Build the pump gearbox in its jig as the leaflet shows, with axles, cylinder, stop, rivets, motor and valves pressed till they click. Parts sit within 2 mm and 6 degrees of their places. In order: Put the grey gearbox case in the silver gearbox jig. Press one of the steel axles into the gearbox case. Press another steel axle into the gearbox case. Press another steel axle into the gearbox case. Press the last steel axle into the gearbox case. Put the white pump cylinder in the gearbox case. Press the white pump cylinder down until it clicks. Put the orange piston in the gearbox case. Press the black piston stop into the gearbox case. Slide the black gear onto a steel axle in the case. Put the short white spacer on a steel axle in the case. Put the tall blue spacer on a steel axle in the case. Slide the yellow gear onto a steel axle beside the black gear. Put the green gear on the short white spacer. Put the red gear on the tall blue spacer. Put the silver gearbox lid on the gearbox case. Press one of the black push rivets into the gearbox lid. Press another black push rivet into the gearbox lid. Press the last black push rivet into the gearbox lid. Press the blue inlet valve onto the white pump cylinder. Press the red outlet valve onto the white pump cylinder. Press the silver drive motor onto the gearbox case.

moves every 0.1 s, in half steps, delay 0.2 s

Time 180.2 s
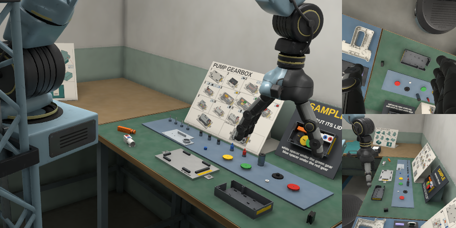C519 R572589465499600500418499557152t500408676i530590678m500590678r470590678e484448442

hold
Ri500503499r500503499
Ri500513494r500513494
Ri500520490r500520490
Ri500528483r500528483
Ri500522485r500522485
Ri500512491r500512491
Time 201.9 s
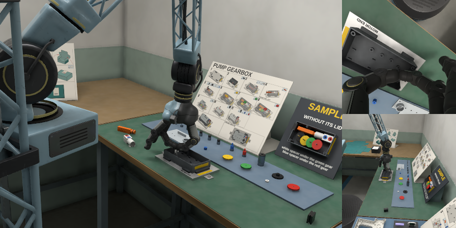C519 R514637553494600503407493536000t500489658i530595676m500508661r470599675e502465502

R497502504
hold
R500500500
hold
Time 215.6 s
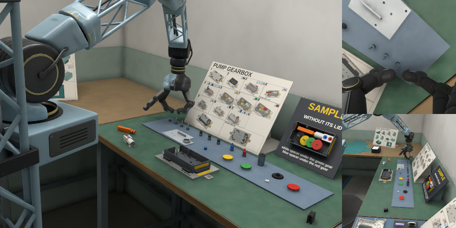C519 R514635642500600500404500528011t500481658i530625657m500516660r470625656e494498550

R500500500500500500500
hold
R500502500
R502514499
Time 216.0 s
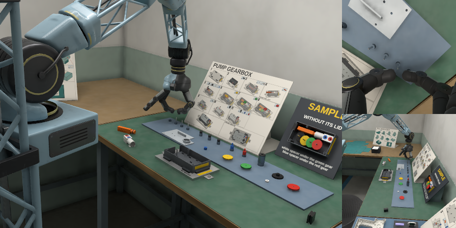C519 R514635642500600500404500528011t500481658i530625657m500516660r470625656e494498550

R504526500
R503528501
R501520502
R500512500
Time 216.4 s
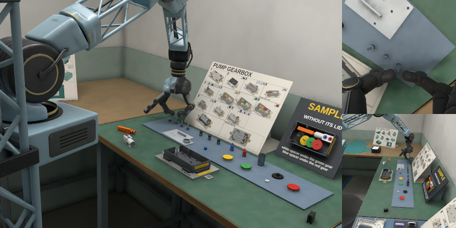C519 R515639642500600500404500528011t500481658i530625657m500516660r470625656e495500551

hold
hold
hold
hold
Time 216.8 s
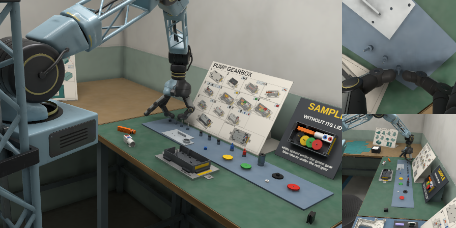C519 R515641642500600500404500528011t500481658i530625657m500516660r470625656e495502552

Rt500502500m500498500
Rt500505500m500495500
hold
Rt500505500m500495500
Rt500504500m500495500
Rt500504500m500495500
Rt500504500
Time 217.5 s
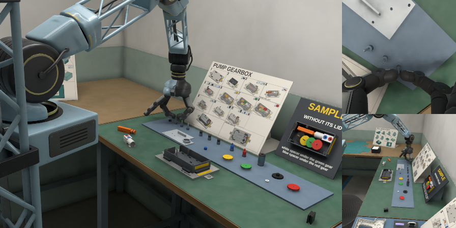C519 R515641642500600500404500528002t500486658i530625657m500512660r470625656e495502552

Rt500502498i500499501m500496497r500498502
Ri500495504m500496497r500495505
R500494500t500503498i500494505m500494497r500493506
R500486500t500504498i500493506m500493497
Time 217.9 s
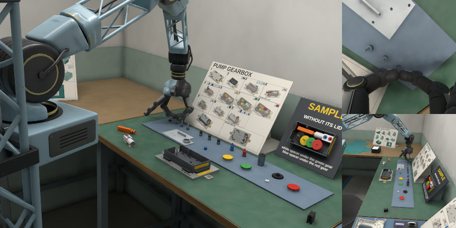C519 R515641642500600500404500528000t500489659i530625657m500509661r470625657e495502552

R499480498i500493505r500496503
R500476496t500505497i500493505m500492496r500495504
R500462487i500494504m500491495r500494504
R501446470t500506496i500495503r500494504
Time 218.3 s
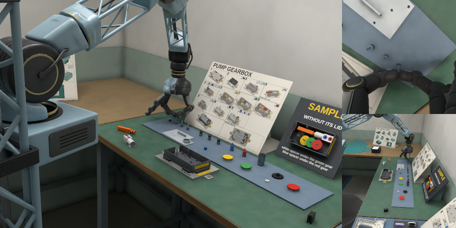C519 R515639642500600500404500528000t500488658i530617663m500508660r470618663e495500551

R502444441i500495503m500490494r500495503
R501452417t500507496i500495503m500489494r500495503
R502462401i500496503m500489493r500495503
R502470396498500501500t500508495i500496503m500488492r500495503
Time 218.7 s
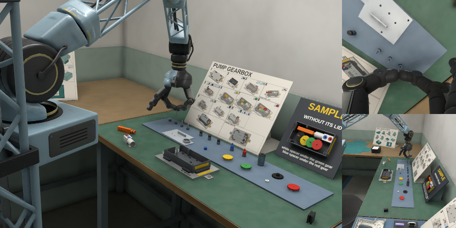C519 R515629635500600500404500528000t500488658i530610668m500508660r470611667e494490544

R503480394i500496503m500487492r500495503
R503488394
R502492392t500509494i500496502m500486491r500496503
R502496392t500510494m500485491r500496502
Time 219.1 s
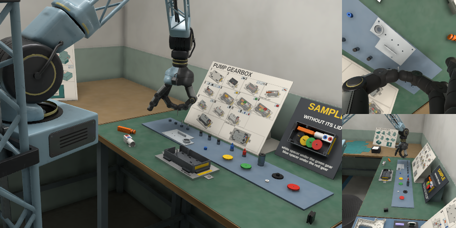C519 R515622614501600501404500528000t500488658i530605671m500508660r470606671e494475530

R503500394i500497502m500484490r500495502
R503506394497500499500t500511493i500496502r500496502
R503510394i500495502m500483489r500496502
R501514394
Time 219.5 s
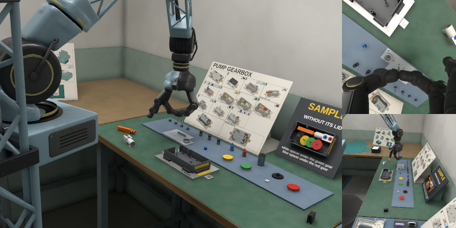C519 R516621590500600501404500528000t500488658i530601673m500508660r470600674e493465516

R501520394i500497501r500497501
R502526396
R503538403
R502548414
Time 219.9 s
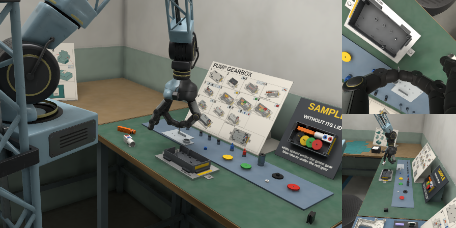C519 R516625565501600500404501528000t500488658i530596675m500508660r470596676e492458504

R502552441
R499546471i500499501r500499501
R499528489
R501510497
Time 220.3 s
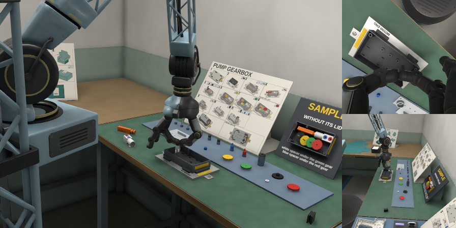C519 R516634549501600500404501528000t500488658i530596676m500508660r470595676e495460503

hold
hold
hold
R501498502
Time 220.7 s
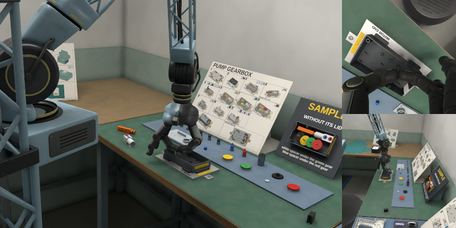C519 R516637548501600500404501528000t500488658i530595677m500508660r470595676e497462505

R504498503
hold
R500502500
R500504500
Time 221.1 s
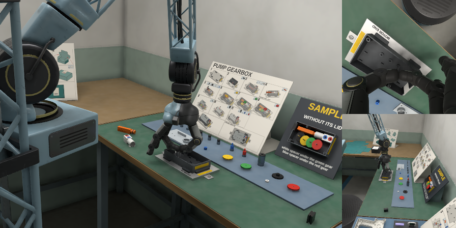C519 R517637548501600499404501528000t500488658i530595677m500508660r470595676e497462505

R500506500
hold
hold
hold
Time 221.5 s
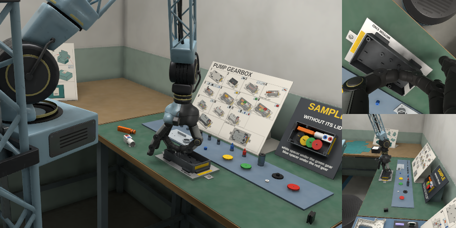C519 R517638548501600499404501528000t500488658i530595677m500508660r470595677e497463506

R500506500
R500512500
R500514500
R500516500
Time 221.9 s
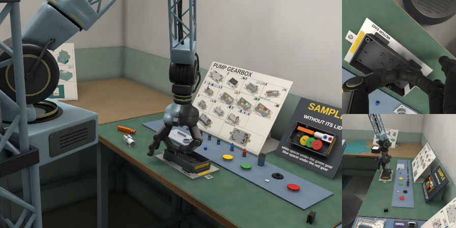C519 R517639548501600499404501528000t500488658i530595677m500508660r470595677e497463506

R500516500
hold
hold
R500510500t500506497m500491495
